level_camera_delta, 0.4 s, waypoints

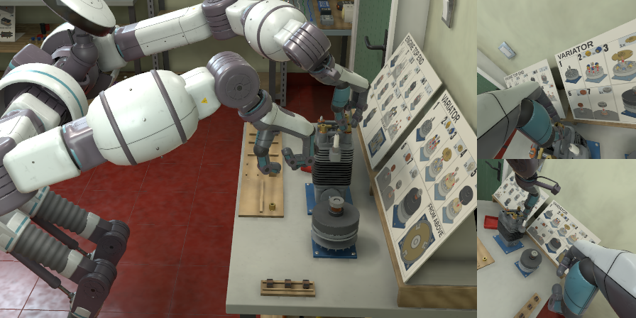R 88 610 1020, 0 100 0, 96 0 29, 9, tips 24 37 133, 26 79 135, 9 54 93. L 267 651 1326, 5 100 3, -85 5 -52, 3, tips 23 -41 153, 24 -73 155, 9 -56 86. Base. Camera 896, -1 49 87, 100 1 0

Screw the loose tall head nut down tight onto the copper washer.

R500500500500500500501t500500500i500500500m500500500 L500500500500500500497t496490497i504510497m500500500 B500500500
